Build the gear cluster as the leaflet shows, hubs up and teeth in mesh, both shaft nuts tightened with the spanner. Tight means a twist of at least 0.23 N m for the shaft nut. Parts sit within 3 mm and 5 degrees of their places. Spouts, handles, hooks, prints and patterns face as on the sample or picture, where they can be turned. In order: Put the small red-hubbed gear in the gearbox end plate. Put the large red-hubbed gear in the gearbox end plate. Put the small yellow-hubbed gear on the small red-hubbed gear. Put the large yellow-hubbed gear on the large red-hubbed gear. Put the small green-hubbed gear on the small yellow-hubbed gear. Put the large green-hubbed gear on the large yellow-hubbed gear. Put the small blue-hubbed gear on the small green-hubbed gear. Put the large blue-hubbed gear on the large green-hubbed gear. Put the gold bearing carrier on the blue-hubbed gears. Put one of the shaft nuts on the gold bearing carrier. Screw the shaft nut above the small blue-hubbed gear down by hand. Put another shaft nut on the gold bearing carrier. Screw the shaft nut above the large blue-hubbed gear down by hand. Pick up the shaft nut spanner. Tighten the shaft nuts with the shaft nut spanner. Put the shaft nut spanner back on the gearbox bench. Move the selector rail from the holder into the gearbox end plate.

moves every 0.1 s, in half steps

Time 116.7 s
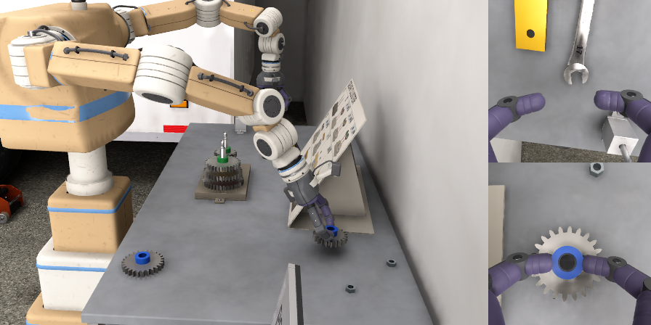C521 R543632486552585490482500402023t500478630i500517630e459547474 L521620666500600500401500485043t500530630i500470630e468536675

R414426507500474500500t500511494i500483490
R406434513500474500500t500512493i500481489
R410444531501474501500t500513493i500479488
R417450551500474503500e467466471
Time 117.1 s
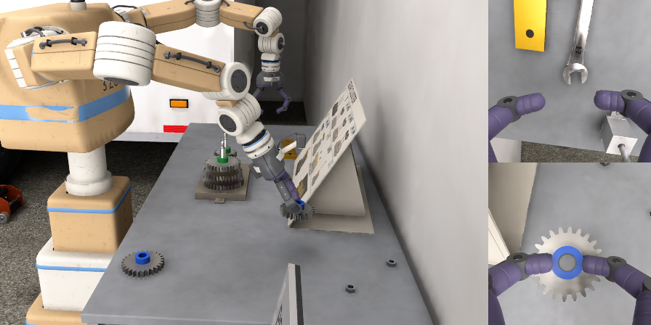C521 R525618489554584500501500400022t500478630i500517630e447536458 L520620665500600500401500485043t500530630i500470630e468536675

R427454572500474503500e483466492
R436458585500474500500e497468509
R445464594500474500500
R451468596500474503500
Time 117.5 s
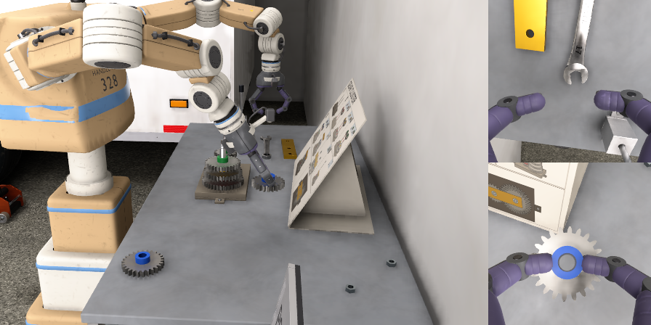C521 R511610506553584510519499402022t500478630i500517630e445529458 L521620666500600500401500485043t500530630i500470630e468536674

R455470600500474503500
R459472602501474501500
R461472606501474501500
R465474604500474500500e530474561
